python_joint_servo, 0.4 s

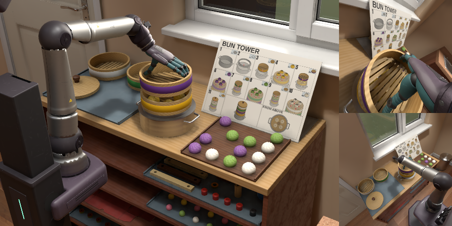R joints -16 8 -17 95 -35 66 79, 503 -93 198, 0 0 -100, 38 -93 0, 96, tips 14 -31 110, 21 130 107, 4 130 109, -12 130 105, -31 125 83. Torso joints 500. Base. Camera -808 -1115 1045, 68 52 -52, 59 -81 -5
arm.servo_j([-0.278, 0.133, -0.292, 1.663, -0.611, 1.154, 1.371])
arm.gripper.move(0.096)
arm.move_thumb(0.014, -0.031, 0.110)
arm.move_index(0.021, 0.130, 0.107)
arm.move_middle(0.004, 0.130, 0.109)
arm.move_ring(-0.012, 0.130, 0.105)
arm.move_little(-0.031, 0.125, 0.083)
torso.move(0.500)
base.move(0.000, 0.000, 0.000)

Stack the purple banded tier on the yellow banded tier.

arm.servo_j([-0.281, 0.159, -0.291, 1.708, -0.626, 1.110, 1.415])
arm.move_thumb(0.023, -0.056, 0.083)
arm.move_middle(0.004, 0.148, 0.095)
arm.move_ring(-0.016, 0.144, 0.093)
